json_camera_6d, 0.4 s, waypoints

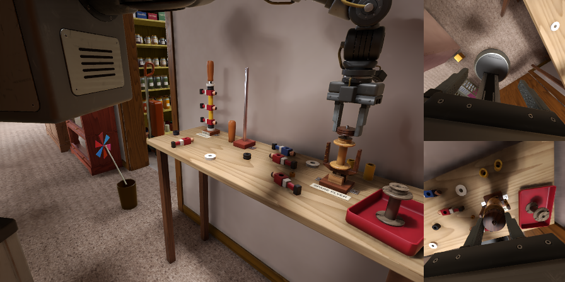R 357 -31 605, 1 94 33, 60 26 -76, 45. L -323 -187 595, 1 95 33, 99 4 -15, 110. Camera 1081, -1 -95 -33
{"right": {"position": [0.357, -0.031, 0.605], "rotation": [0.799, -0.209, 0.564, 0.601, 0.259, -0.756], "gripper": 0.045}, "left": {"position": [-0.323, -0.187, 0.595], "rotation": [0.155, -0.324, 0.933, 0.988, 0.041, -0.150], "gripper": 0.110}}

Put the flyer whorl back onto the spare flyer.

{"right": {"position": [0.358, -0.023, 0.608], "rotation": [0.805, -0.201, 0.558, 0.593, 0.264, -0.761], "gripper": 0.035}, "left": {"position": [-0.323, -0.187, 0.595], "rotation": [0.155, -0.323, 0.933, 0.988, 0.041, -0.150], "gripper": 0.110}}
